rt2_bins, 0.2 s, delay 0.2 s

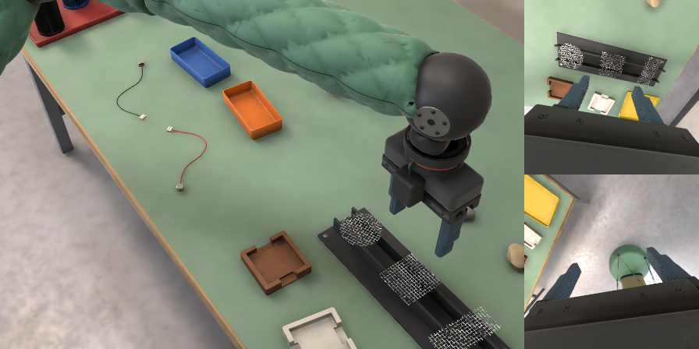R 635 91 259, 0 0 -100, 0 -100 0, 110. L 803 508 150, 0 0 -100, 65 -76 0, 71. Camera 703 -26 829, -11 66 -74, 99 11 -5

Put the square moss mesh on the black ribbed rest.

1 128 128 128 128 128 128 0 128 128 128 128 128 128 90
